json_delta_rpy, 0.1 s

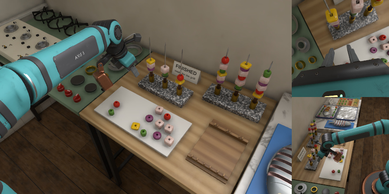R 668 87 145, 35 -11 -93, -29 -96 0, 40. Camera 120 -371 737, 55 41 -73, 54 -84 -6

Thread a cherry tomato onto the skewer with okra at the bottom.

{"arm": {"position": {"x": -22.0, "y": 5.4, "z": -11.0}, "grip": 0.34}}
